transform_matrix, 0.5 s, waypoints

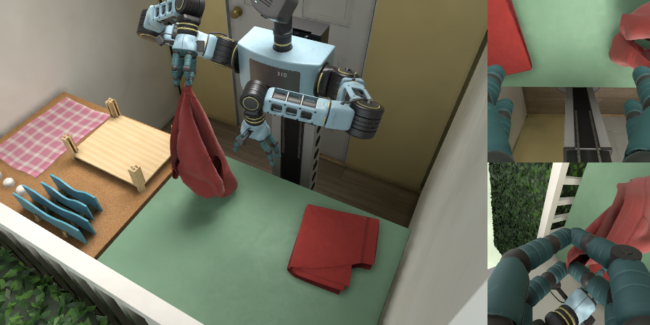R 431 -138 584, 65 20 -73, -66 -32 -67, 0, tips 19 -3 131, 19 6 132, -19 7 130, -19 -8 130. L 402 87 371, 0 0 -100, 0 -100 0, 112, tips 19 66 131, 19 -66 131, -19 -66 131, -19 66 131. Base. Camera 1150 541 1282, -56 -38 -74, -51 86 -6
right matrix: 0.375 -0.664 0.647 0.431 -0.924 -0.323 0.204 -0.138 0.074 -0.674 -0.735 0.584; gripper: 0.000; thumb: 0.019 -0.003 0.131; index: 0.019 0.006 0.132; middle: -0.019 0.007 0.130; ring: -0.019 -0.008 0.130
left matrix: 1.000 0.000 -0.003 0.402 0.000 -1.000 0.002 0.087 -0.003 -0.002 -1.000 0.371; gripper: 0.112; thumb: 0.019 0.066 0.131; index: 0.019 -0.066 0.131; middle: -0.019 -0.066 0.131; ring: -0.019 0.066 0.131
base: 0.000 0.000 0.000

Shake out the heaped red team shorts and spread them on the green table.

right matrix: 0.304 -0.573 0.761 0.416 -0.952 -0.197 0.233 -0.132 0.017 -0.795 -0.606 0.668; thumb: 0.019 0.021 0.115; index: 0.019 -0.030 0.105; middle: -0.019 -0.023 0.108; ring: -0.019 0.023 0.108
left matrix: 1.000 0.000 -0.001 0.402 0.000 -1.000 0.000 0.087 -0.001 0.000 -1.000 0.371
